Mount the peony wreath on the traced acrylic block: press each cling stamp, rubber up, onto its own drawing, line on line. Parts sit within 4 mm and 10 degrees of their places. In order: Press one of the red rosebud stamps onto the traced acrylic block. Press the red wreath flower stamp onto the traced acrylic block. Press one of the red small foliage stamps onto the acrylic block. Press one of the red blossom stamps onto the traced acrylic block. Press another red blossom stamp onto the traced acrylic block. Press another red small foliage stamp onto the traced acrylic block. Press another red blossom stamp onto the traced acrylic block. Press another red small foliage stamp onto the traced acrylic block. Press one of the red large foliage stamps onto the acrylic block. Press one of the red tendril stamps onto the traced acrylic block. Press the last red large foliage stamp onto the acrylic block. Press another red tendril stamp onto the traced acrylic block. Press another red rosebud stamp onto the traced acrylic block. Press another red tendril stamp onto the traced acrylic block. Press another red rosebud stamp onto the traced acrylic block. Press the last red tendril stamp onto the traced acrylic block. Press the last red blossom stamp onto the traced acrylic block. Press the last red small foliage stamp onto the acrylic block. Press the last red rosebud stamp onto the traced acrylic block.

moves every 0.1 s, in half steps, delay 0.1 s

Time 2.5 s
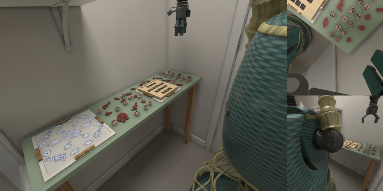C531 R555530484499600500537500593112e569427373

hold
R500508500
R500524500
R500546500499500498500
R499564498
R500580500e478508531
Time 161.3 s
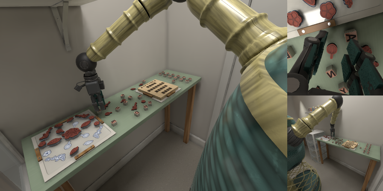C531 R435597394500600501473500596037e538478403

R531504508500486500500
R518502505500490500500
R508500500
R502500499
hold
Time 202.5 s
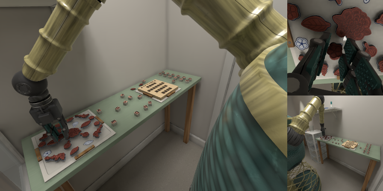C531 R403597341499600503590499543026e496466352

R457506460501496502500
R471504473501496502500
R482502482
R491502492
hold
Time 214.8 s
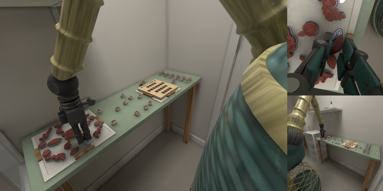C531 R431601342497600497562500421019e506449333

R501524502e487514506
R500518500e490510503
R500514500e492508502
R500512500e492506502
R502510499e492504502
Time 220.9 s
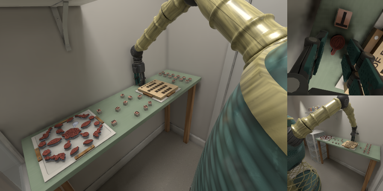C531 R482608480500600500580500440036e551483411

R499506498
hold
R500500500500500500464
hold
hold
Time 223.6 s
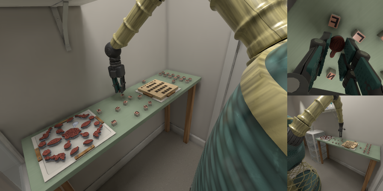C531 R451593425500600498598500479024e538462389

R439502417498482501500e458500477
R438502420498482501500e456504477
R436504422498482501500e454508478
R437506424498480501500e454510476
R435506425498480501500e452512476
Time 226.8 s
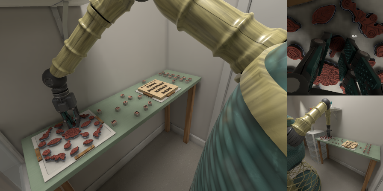C531 R404605372501600497596500529024e500477372

R499502498498500501511
hold
hold
hold
hold
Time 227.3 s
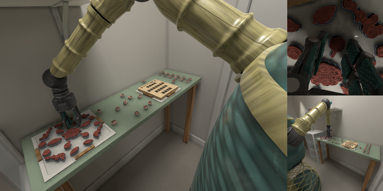C531 R404605372501600496596500529035e500477372

hold
R502486499
R501472498
R506454492
R512442482500500500540e524466491
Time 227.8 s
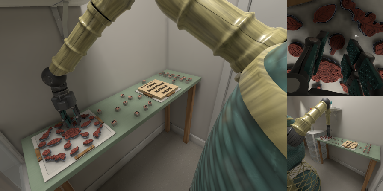C531 R404602371501600496596501529035e502474371

R520438467502500499540e529456484
R527438455502500499540
R536434442502500499540
R541430432502500499533
R544432429502500499500e544436458
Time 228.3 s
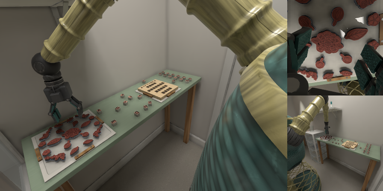C531 R412584360501600498596500528105e512458363

R542436434502500499500e543444463
R535444446502500499500e538454466
R527452455502500499500
R518466468
R510478483
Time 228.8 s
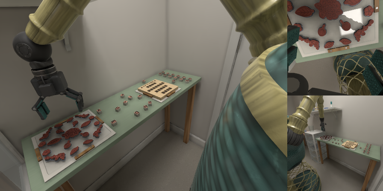C531 R421569344500600501596500528111e521446353

R504490493
hold
hold
hold
hold
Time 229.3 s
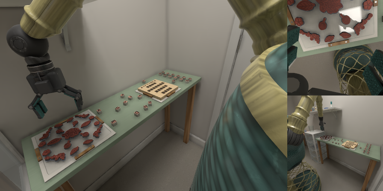C531 R422567343500600500596500528111e522445353

hold
hold
hold
hold
hold
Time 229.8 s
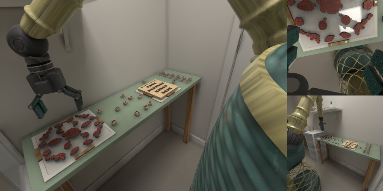C531 R422567343500600500596500528111e522445353

done
